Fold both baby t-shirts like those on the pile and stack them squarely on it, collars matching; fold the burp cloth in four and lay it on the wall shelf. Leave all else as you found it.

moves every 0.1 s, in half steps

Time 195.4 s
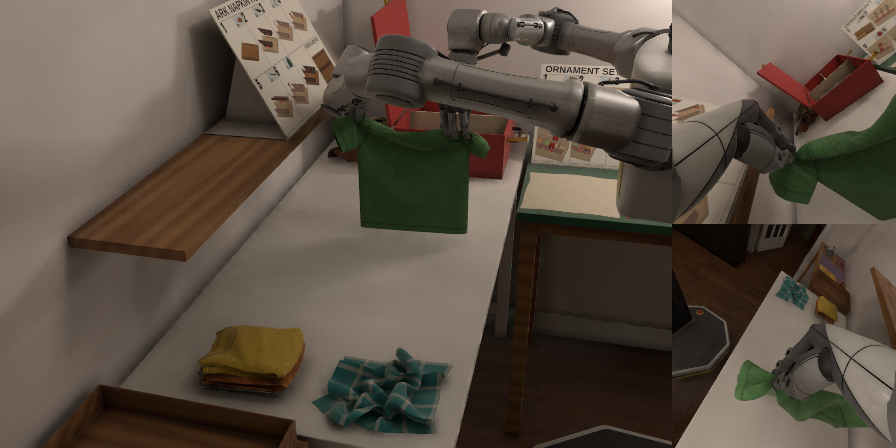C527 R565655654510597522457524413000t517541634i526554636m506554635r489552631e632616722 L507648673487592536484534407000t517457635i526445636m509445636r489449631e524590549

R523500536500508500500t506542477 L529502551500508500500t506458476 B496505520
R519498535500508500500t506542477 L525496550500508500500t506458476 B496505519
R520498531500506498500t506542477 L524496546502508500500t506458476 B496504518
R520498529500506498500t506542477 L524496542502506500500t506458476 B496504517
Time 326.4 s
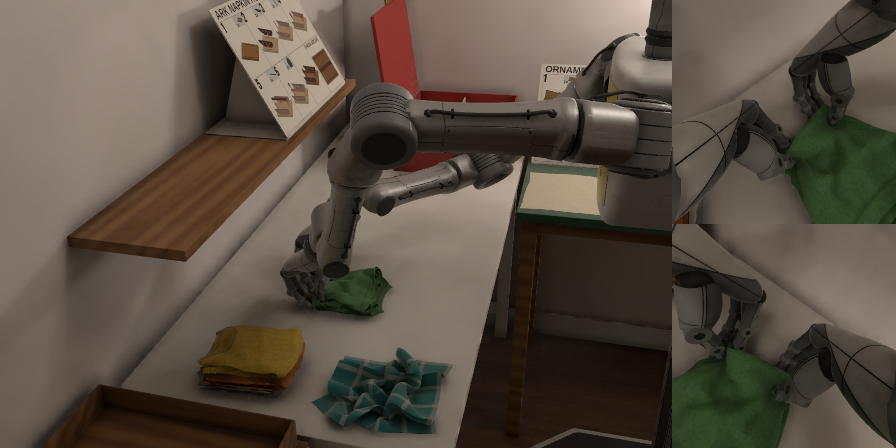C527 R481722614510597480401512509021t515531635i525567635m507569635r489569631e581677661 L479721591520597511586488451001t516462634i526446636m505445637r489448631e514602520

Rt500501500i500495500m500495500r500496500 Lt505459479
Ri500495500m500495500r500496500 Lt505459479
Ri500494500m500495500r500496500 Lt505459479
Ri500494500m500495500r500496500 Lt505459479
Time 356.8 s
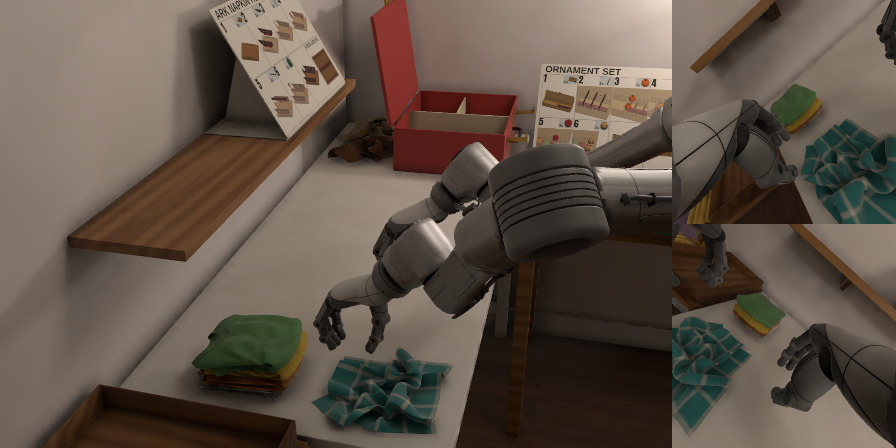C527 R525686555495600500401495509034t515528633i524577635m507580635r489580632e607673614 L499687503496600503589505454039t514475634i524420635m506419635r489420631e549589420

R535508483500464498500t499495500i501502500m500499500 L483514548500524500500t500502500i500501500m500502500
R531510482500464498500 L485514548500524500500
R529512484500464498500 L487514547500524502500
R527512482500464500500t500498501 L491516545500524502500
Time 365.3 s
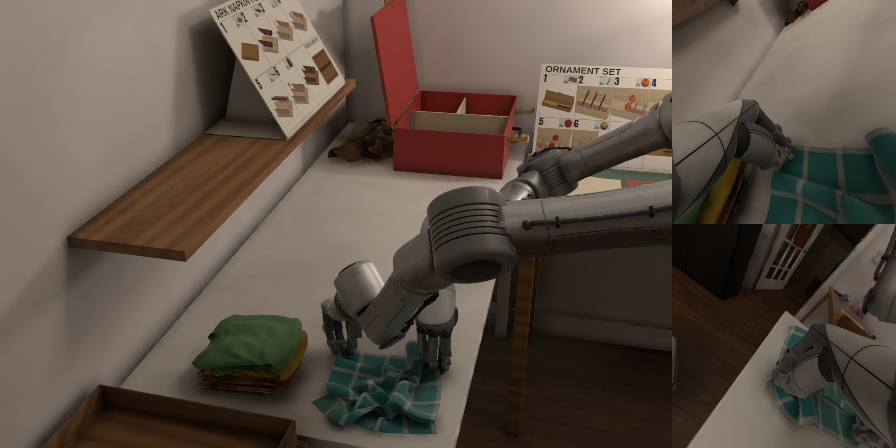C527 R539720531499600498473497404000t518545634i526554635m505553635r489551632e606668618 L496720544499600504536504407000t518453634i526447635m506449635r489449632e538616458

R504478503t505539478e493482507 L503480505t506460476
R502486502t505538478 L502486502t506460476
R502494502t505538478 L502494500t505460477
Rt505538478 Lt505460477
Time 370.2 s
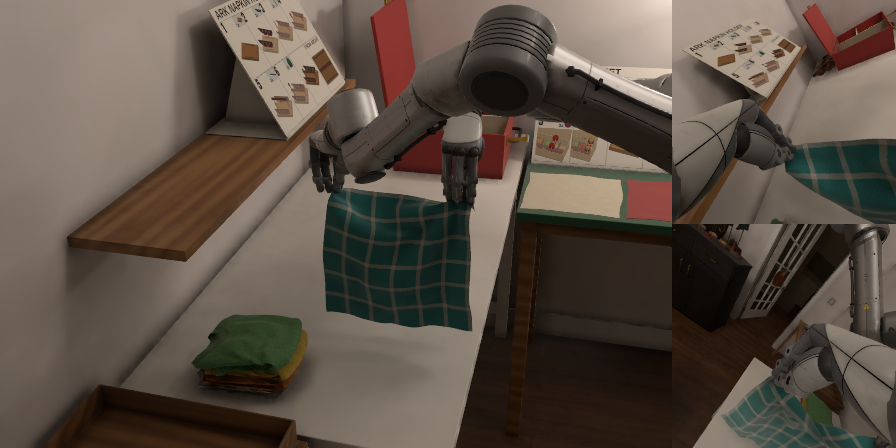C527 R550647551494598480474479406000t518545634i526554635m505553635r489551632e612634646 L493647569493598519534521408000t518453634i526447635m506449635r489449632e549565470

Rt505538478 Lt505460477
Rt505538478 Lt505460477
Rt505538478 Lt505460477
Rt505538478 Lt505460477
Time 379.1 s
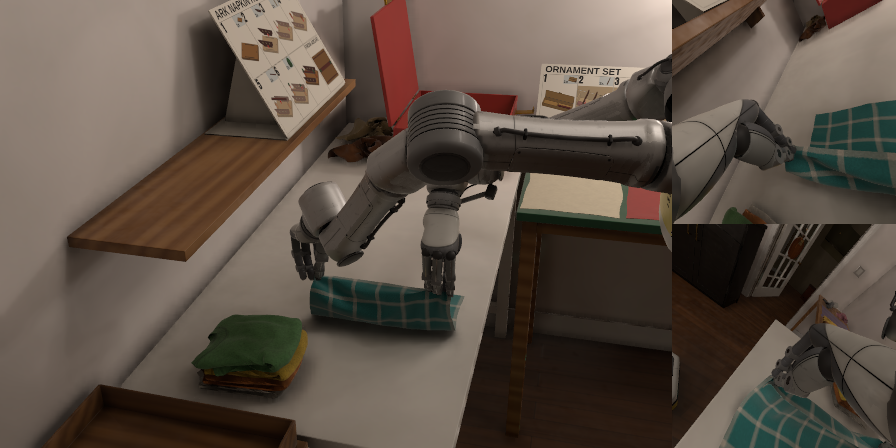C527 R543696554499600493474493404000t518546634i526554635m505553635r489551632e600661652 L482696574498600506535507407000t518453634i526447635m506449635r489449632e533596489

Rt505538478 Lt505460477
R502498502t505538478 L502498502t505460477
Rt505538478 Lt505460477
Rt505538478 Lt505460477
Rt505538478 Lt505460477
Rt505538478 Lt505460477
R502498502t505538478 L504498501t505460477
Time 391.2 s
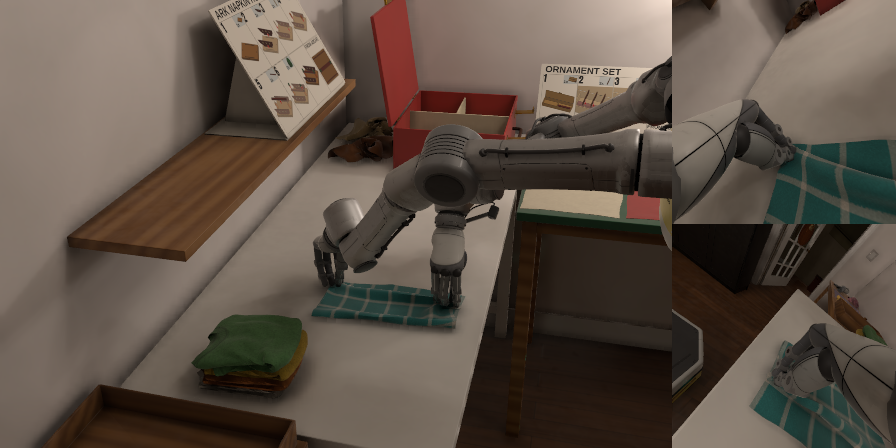C527 R551722585500600498474498404000t518546633i526555635m504554635r489553632e621666667 L491722610499600503535504406000t518453634i526447635m506449635r489449632e541622526

Rt495473501i500525500m502526501r500526501 Lt505460477
R504502503t495470502i500526500m501521501r500523499 Lt505460477
R503500505i499524499m501523500r500512499 Lt505460477
R503500507t499493499i498516498m501517499r500505499 L502498498t505460477
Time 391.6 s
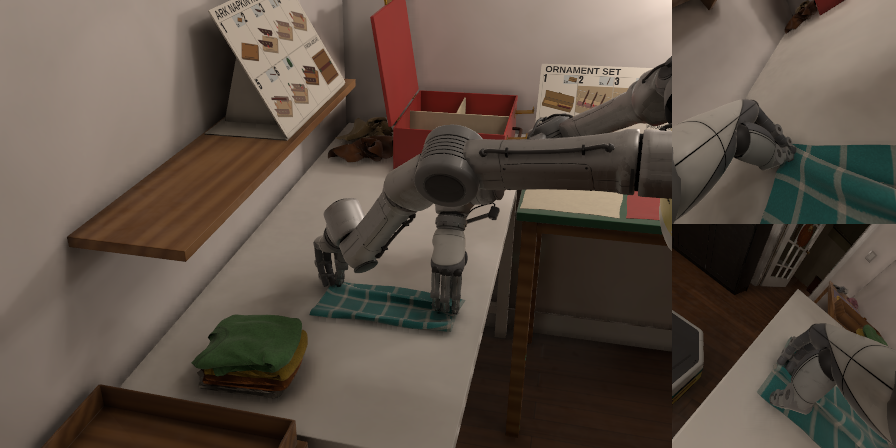C527 R552723586500600497474497404041t514521635i525579635m506576635r489581632e623666668 L491722610499600503535504406000t518453634i526447635m506449635r489449632e541622526

R503498507i499507499m501513499 Lt505460477
R503498507t500501500i500497501m500507500 Lt505460477
R503498507i501493502m500502501 L502498498t505460477
R505498507m500494501 Lt505460477
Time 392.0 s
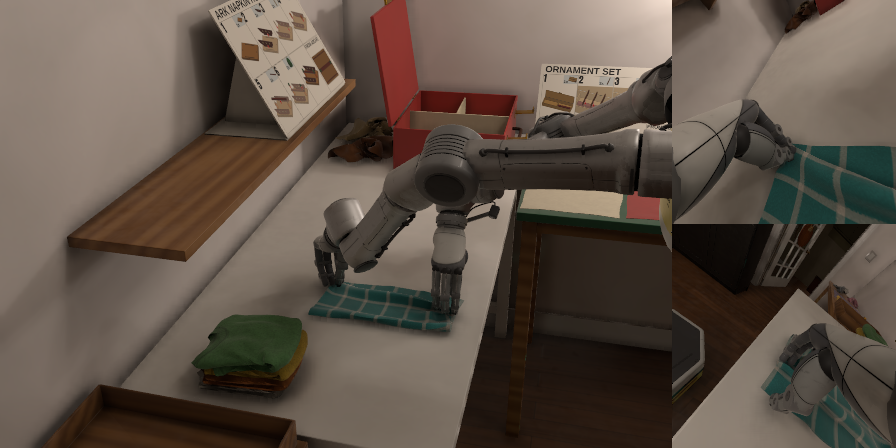C527 R552723587500600497474497404055t513518634i524586635m507592634r489583631e624666669 L491722610499600503535504406000t518453634i526447635m506449635r489449632e541622526

R505498507i500496500m500492501 Lt505460477
R505500507i500497500m499492501 Lt505460477
R503500507m499495500 L504498499t505460477
R505498509i501500500m500496500 Lt505460477
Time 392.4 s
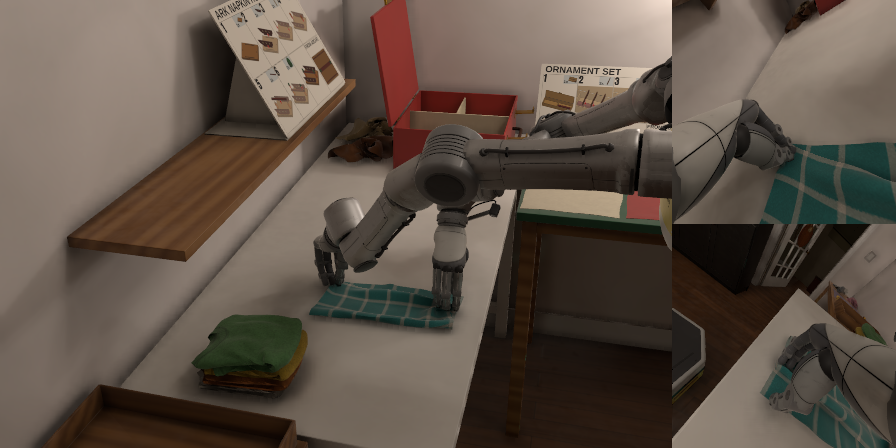C527 R553723589500600497474497404048t513519634i525582635m506584635r489583631e625665670 L491722610499600503535504406000t518453634i526447635m506449635r489449632e541622526

R505500509i500501500m500497500 Lt505460477
R505500507 L502498498t505460477
R503500507 Lt505460477
R503498507 Lt505460477
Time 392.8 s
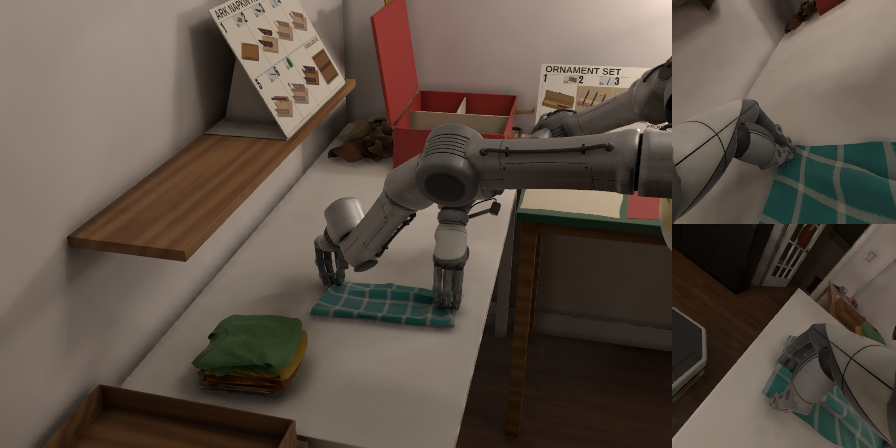C527 R553723591499600497474497404047t513519634i525583635m506581635r489583631e626664671 L491722611499600503535504406000t518453634i526447635m506449635r489449632e541622527

Rm500500499 Lt505460477
Ri500501500m500501500 Lt505460477
R502500498 Lt505460477
Rm500501500 Lt505460477
R502498498m500501500 Lt505460477
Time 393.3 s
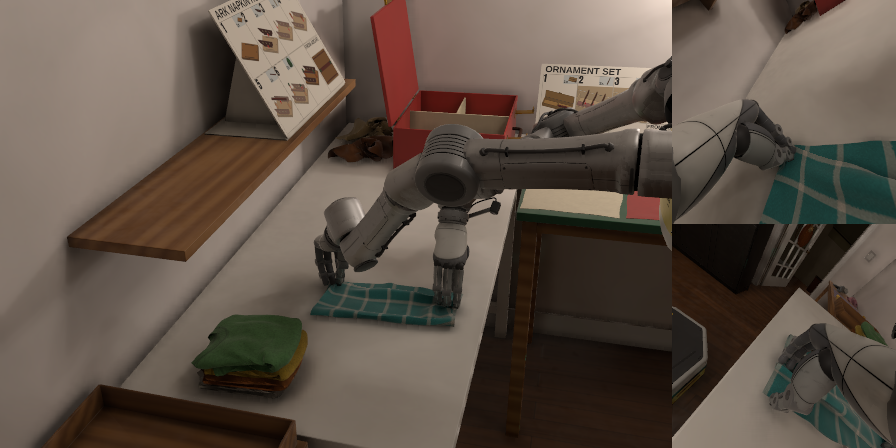C527 R553723592500600497474497404048t513519634i525583635m506582635r489583631e626664672 L491722611499600503535504406000t518453634i526447635m506449635r489449632e541622527

R502488498 Lt505460477
R504478503 Lt505460477
R505466509500500502500 Lt505460477
R506460513 Lt505460477
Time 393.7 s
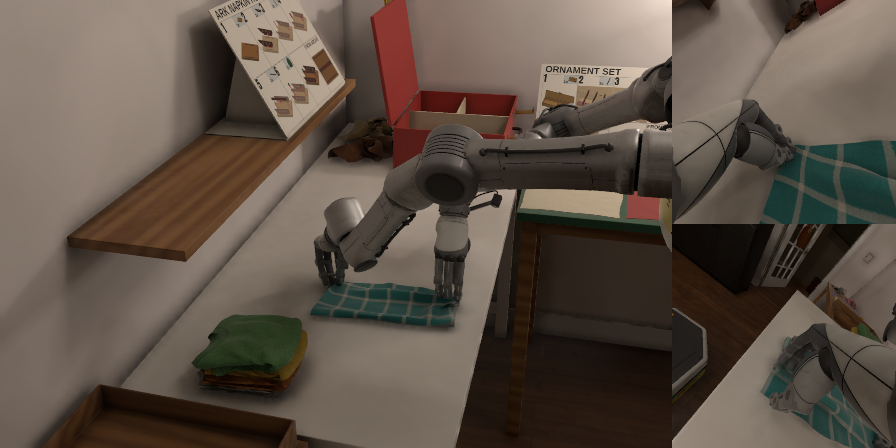C527 R554718594499600497474497404048t513519634i525583635m506583635r489583631e627662673 L491722611499600503535504406000t518453634i526447635m506449635r489449632e541622527

R507460519498502502500 Lt505460477
R508464525496504499500 Lt505460477
R510470532496506499500 Lt505460477
R509474534496508501500 Lt505460477
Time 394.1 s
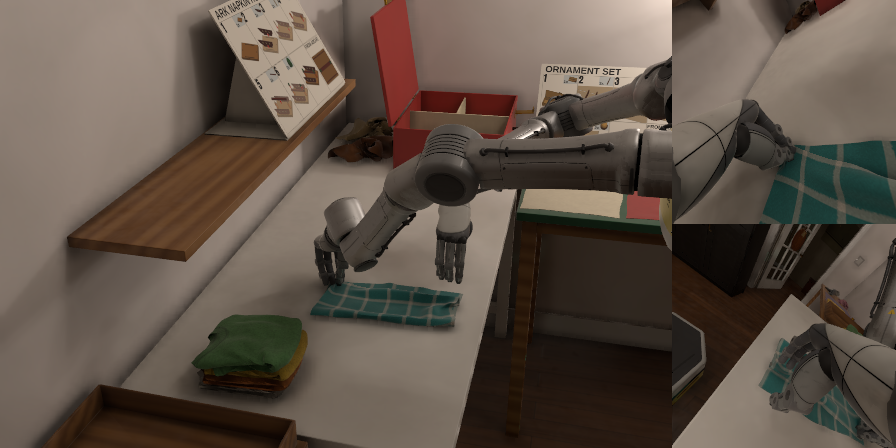C527 R556711599498600495470494405048t513519634i525583635m506583635r489583631e631657678 L491722611499600503535504406000t518453634i526447635m506449635r489449632e541622527

R508482529498508502500 Lt505460477
R507488519498506500500 Lt505460477
R505494509 Lt505460477
Lt505460477
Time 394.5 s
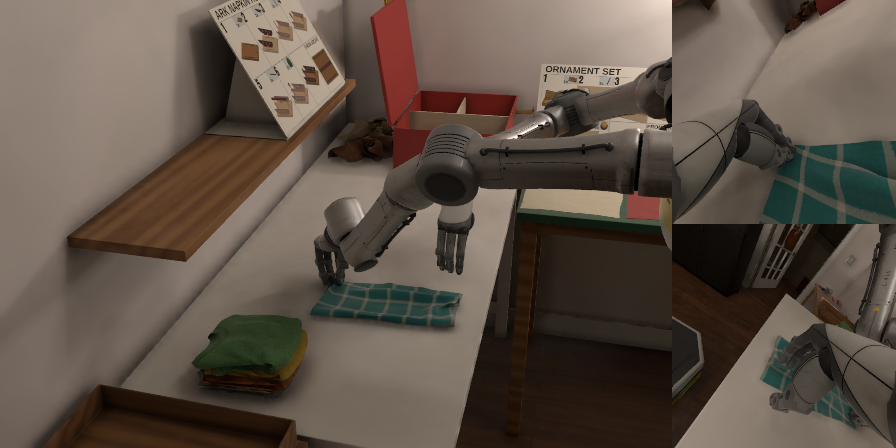C527 R557709603498600493467493406048t513519634i525583635m506583635r489583631e635655681 L491722611499600503535504406000t518453634i526447635m506449635r489449632e541622527

Lt505460477
Lt505460477
Lt505461478i492523488m500511493r500499500
L502498498t502477488i497509496m500501497r500492501
L502496500t498506499i499492500m501488499r500482501
L502496500t496523500i499479500m501478501r500474502
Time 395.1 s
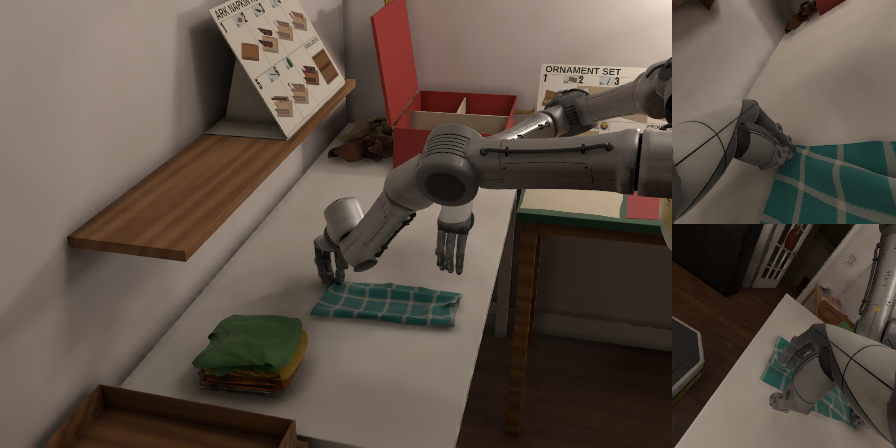C527 R557709603498600493467493406048t513519634i525583635m506583635r489583631e635655681 L491722611499600504535504406000t518451633i526443636m505447634r489440632e541622527

L500494500t495528501i499479499m501473501r500485499
Lt496523501i499483500m501480501r500491498
L502494500t499508500m501492500r500496498
Lr500496500
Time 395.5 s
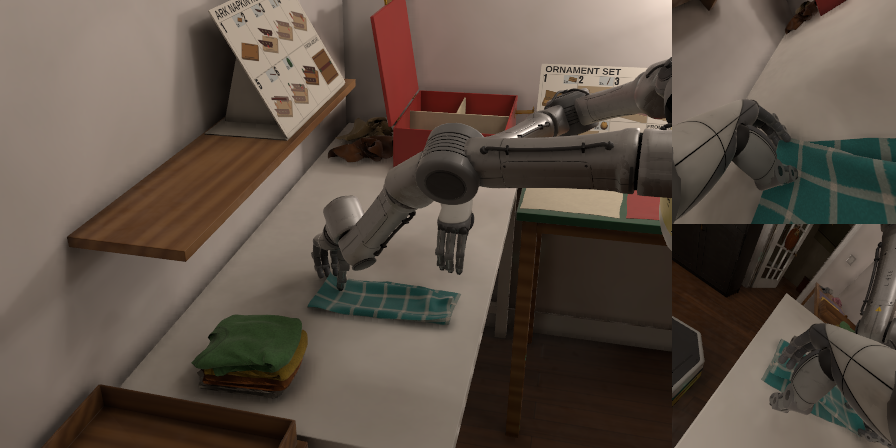C527 R557709603498600493467493406048t513519634i525583635m506583635r489583631e635655681 L491722612499600503535504406042t514479634i525422636m507420635r489423631e542622528

L502494500m500502500
L502494500t500499500
L502494500
hold
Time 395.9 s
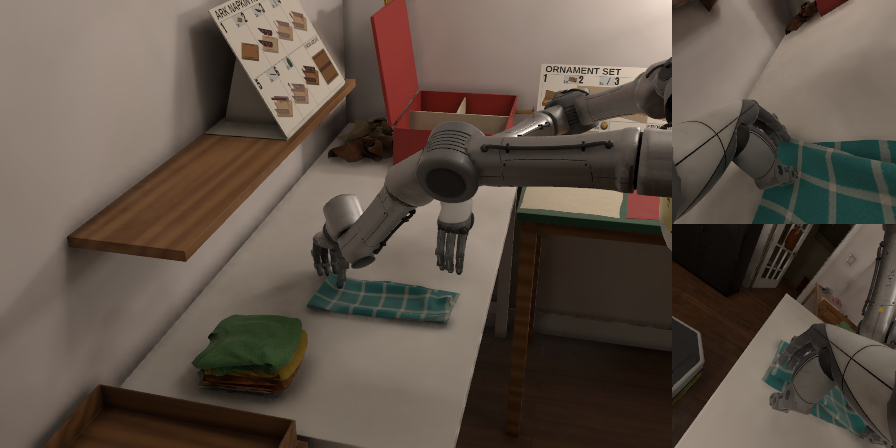C527 R557709603498600493467493406048t513519634i525583635m506583635r489583631e635655681 L491721613499600503535504406040t514477634i525422636m507421635r489421632e542621529

hold
hold
R496498485502498500500t501503500i500497500m500497500r500497500 L501486494500496500500
R492496469502496500500i500498500m500499500r500496500 L499472490500490500500
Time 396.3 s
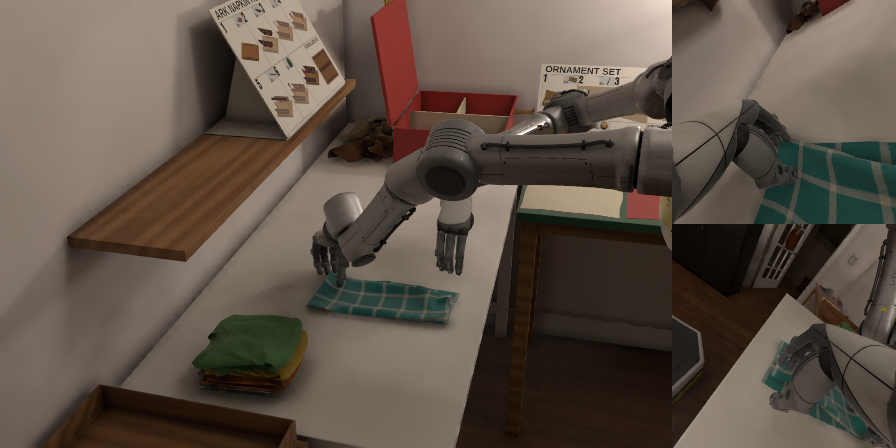C527 R556709602498600494468493406045t514520634i525582635m506581635r489582631e634655680 L490719613499600503537504407040t514477634i525422636m507421635r489421632e542620529

R487494450502494500500t501515497i500492499m500496499 L497458481500482500500
R485496437502492498500t500502500i500498500m500498500 L496456473500476500500
R487496439502490498500t500505499i500496500m500498500 L494464471500468500500
R489498448502490500500t499495501i500501500 L494478469500464500500
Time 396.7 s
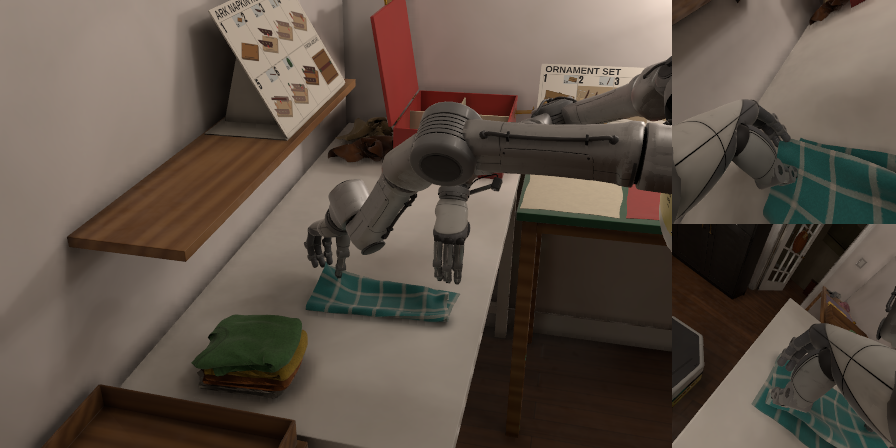C527 R553709591499600495474495404035t515527633i525577635m506579635r489580631e625658675 L489712608498600503554504416040t514477634i525421636m507422635r489421632e539611523

R492498458502492500500 L492486469500464500500
R493500465502494500500t499496501 L490488468500464500500
R493500467502496500500 L490490470500462500500
R494500469502496500500 L492492471498462500500e496504487
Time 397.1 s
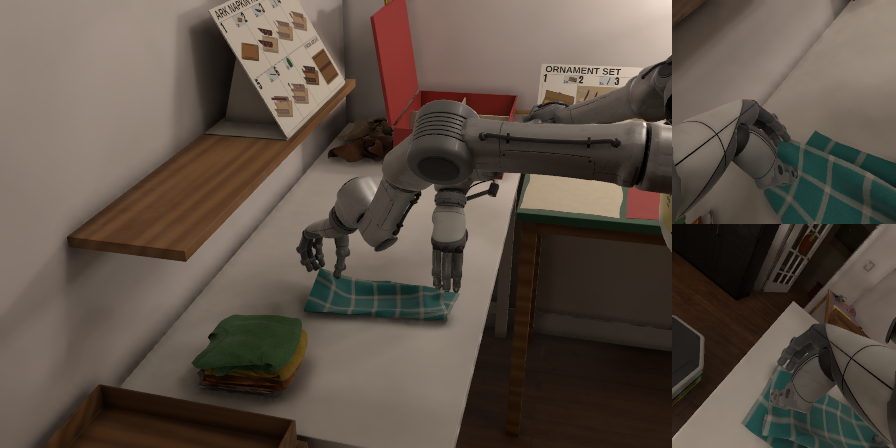C527 R551709584499600497478496403040t514523634i525578635m506579635r489580631e619660670 L486710602497600503574504433040t514477634i525421636m507422635r489421632e537609517

R496500471500496500500 L492494471498462500500e494510487
R496500473500496502500 L490496468498462500500
R494500473500494502500 L490496470500464500500
R494500473 L490498470500464500500
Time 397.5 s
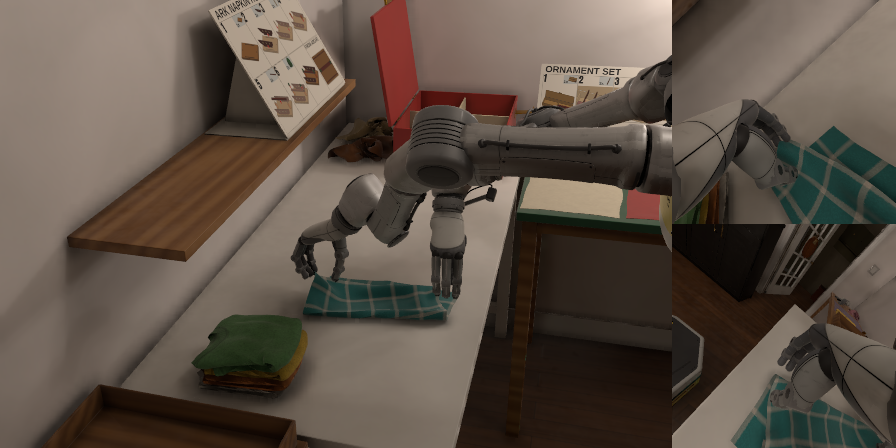C527 R550709578499600496481496402040t514523634i525578635m506579635r489580631e615661667 L484709596497600502589503455040t514477634i525421636m507422635r489421632e536609514

R494504471500496500500 L490500470500462502500
R494506469500496500500 L492504471498462502500
R494510471500494500500 L492510471498464500500e506510517
R494512471 L492514471500464500500e505512521
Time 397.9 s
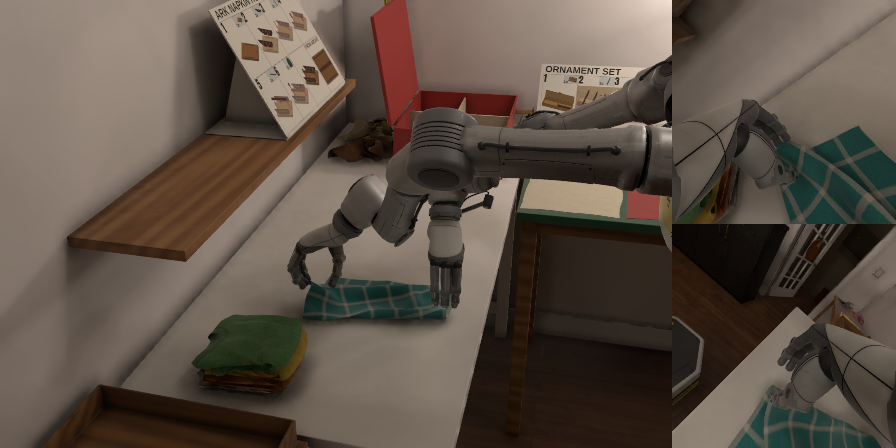C527 R548711572500600496485496401040t514523634i525578635m506579635r489580631e611662662 L482711590497600501598503481040t514477634i525421636m507422635r489421632e536610515

R494516473500496500500 L492516471500462500500e505520519
R494516473500496500500 L494518473498464500500
R497514477 L495516477498470500500
R498510484500498502500 L497512481500478502500
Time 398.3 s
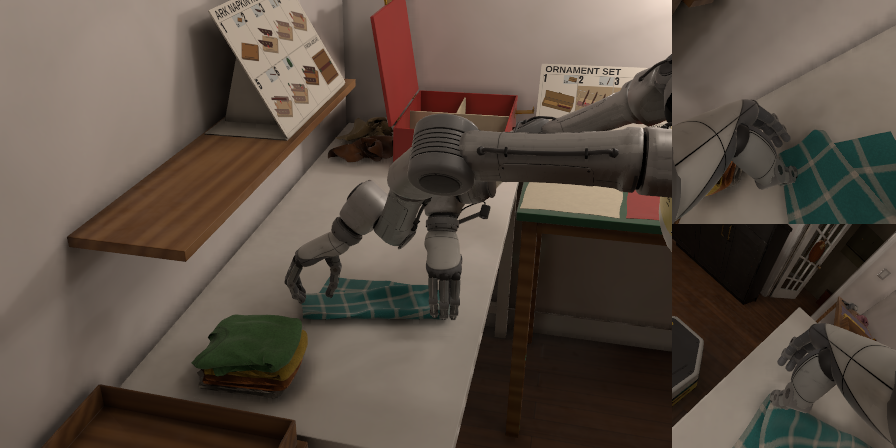C527 R547715568500600496487496401040t514523634i525578635m506579635r489580631e608664658 L480714585497600500600503505040t514477634i525421636m507422635r489421632e537614517

L499506490500488502500
R501500496
hold
hold
L502498498
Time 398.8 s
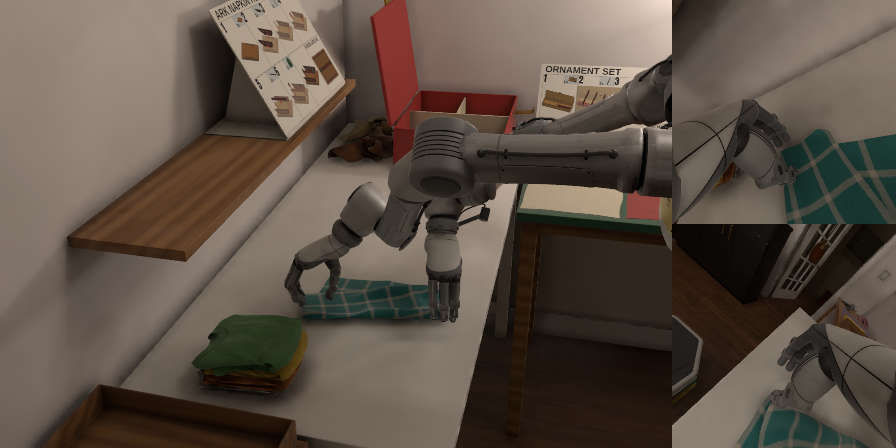C527 R547715567499600496487496401040t514523634i525578635m506579635r489580631e608665657 L480715585496600500600504508040t514477634i525421636m507422635r489421632e537615518

hold
hold
L502498500
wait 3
R503488507502504500500t501504500i500498501m500497501r500496500 L503488505500508500500
